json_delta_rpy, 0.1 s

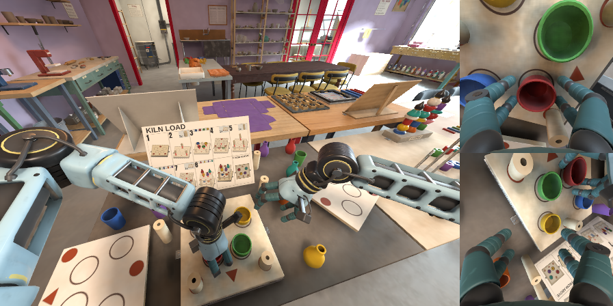R 400 -93 139, 5 43 -90, 9 89 44, 75, tips 19 -46 131, 19 45 131, -19 45 131, -19 -45 131. L 291 69 61, 0 0 -100, -78 -63 0, 62, tips 19 39 131, 19 -39 131, -19 -39 131, -19 38 131. Base. Camera 139 7 552, 77 7 -63, 9 -100 0

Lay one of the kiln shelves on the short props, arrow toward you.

{"left": {"position": {"x": 3.2, "y": 3.1, "z": 8.8}, "rotation": {"roll": -0.3, "pitch": 0.3, "yaw": 0.8}, "grip": 0.56}}
